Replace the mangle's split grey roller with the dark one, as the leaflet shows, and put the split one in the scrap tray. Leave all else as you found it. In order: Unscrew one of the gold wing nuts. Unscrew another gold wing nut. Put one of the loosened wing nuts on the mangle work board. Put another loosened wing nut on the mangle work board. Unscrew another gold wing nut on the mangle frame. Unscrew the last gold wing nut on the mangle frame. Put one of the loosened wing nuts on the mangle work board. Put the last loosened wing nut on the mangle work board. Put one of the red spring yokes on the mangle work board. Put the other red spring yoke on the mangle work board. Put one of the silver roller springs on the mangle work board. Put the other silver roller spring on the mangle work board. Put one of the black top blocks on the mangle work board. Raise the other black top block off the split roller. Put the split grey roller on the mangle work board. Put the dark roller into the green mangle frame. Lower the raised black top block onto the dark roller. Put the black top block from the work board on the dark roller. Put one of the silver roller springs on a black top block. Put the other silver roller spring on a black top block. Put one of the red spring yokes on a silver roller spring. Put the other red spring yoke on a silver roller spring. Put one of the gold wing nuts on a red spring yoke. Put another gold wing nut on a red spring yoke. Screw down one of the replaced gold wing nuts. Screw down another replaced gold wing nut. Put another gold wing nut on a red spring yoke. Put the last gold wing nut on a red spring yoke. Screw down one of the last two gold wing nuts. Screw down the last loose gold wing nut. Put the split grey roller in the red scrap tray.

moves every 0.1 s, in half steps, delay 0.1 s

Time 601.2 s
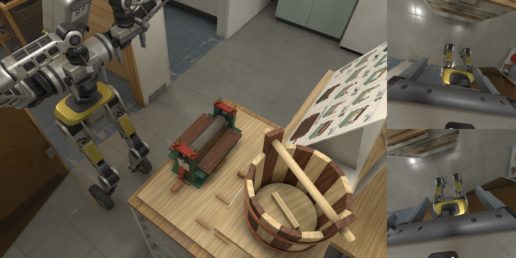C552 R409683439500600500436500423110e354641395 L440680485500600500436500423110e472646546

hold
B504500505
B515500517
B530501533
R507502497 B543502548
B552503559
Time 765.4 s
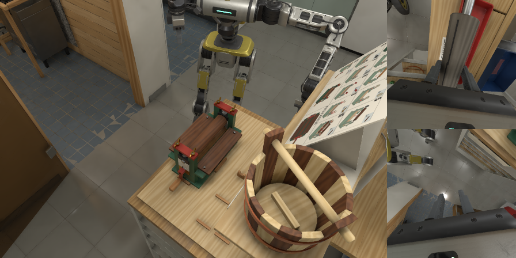C552 R483695528500600500510500401034e440646586 L643798496511599491579486440047e662697551

L563562450495502492500e468526443
L547578464494502494500e463540443
L531588477496500495500e456552443
L518590488e454562453
L508586495497500498500e453568465
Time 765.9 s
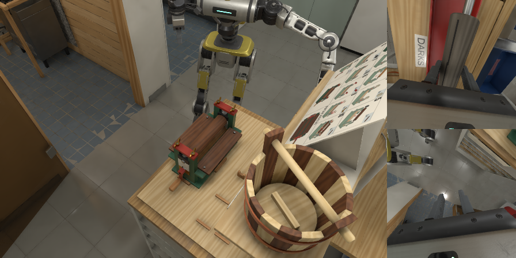C552 R483695528500600500510500401034e440646586 L656823485516598488577480440047e650709533

L502568501e464558479
L499546502e474544488
L500528500e483532494
L502518501500500500500e488522497
L500508500
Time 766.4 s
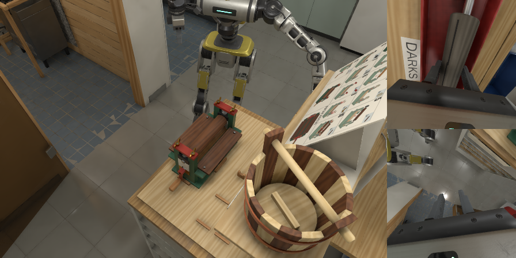C552 R483695528500600500510500401034e440645586 L657836485516598487577479440047e643720530

hold
hold
L500496500
hold
hold
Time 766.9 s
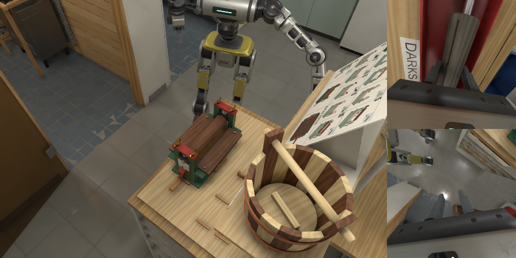C552 R483695528500600500510500401034e440645586 L657836485516598487577479440047e642721530

hold
L501500498500500500510
L501500498500500500508
hold
L499502502
hold
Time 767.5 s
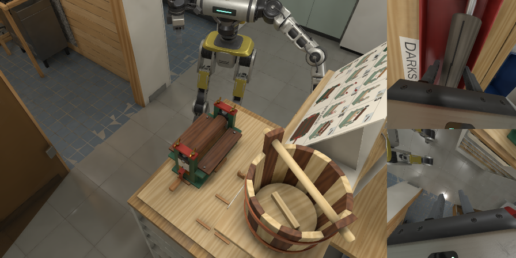C552 R483695528500600500510500401034e440645586 L657836485516598487577479440056e642721530

L498494503
L495484504
L494460506
L489438510e540444516
L489420510e551440535
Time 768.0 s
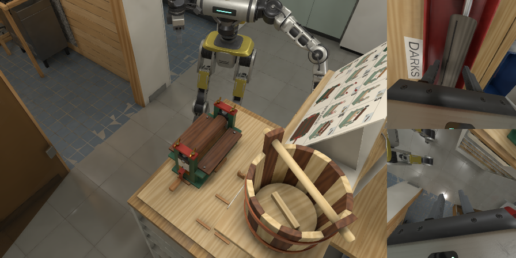C552 R483695528500600500510500401034e440645586 L656831485516598487577479440055e645716530

L490408508e552438545
L486404510
L481406514
L477412516
L474420519
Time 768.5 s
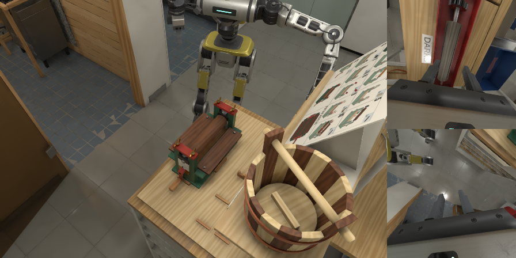C552 R483695528500600500510500401034e440645586 L652807488517598487577479440055e658700543

L479440517
L485462512
L492480505
hold
hold
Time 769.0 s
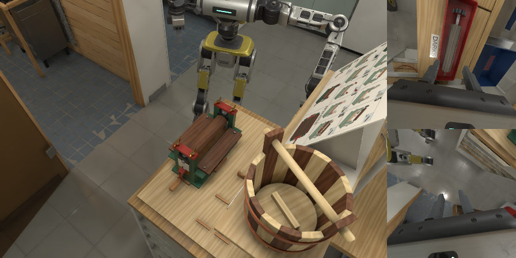C552 R483695528500600500510500401034e440645586 L647792492516598487577479440055e663696552

hold
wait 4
L499500502
hold
hold
hold
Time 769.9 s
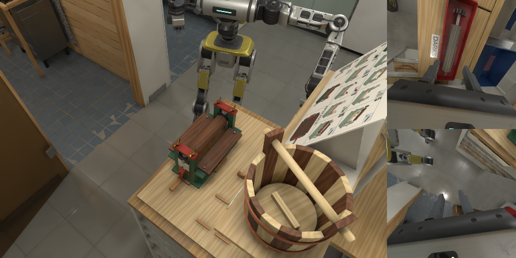C552 R483695528500600500510500401034e440645586 L647792492516598487577479440055e663696552

hold
hold
hold
hold
hold
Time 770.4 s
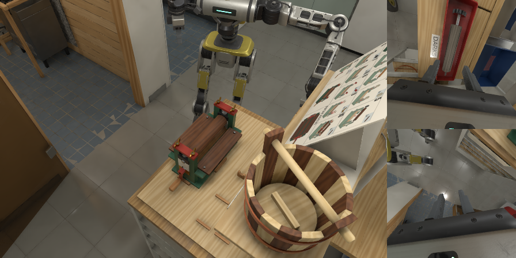C552 R483695528500600500510500401034e440645586 L647792492516598487577479440055e663696552

hold
hold
hold
hold
hold
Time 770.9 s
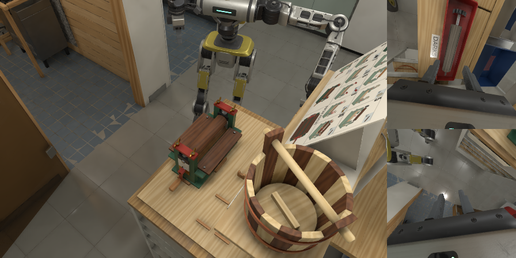C552 R483695528500600500510500401034e440645586 L647792492516598487577479440055e663696552

done
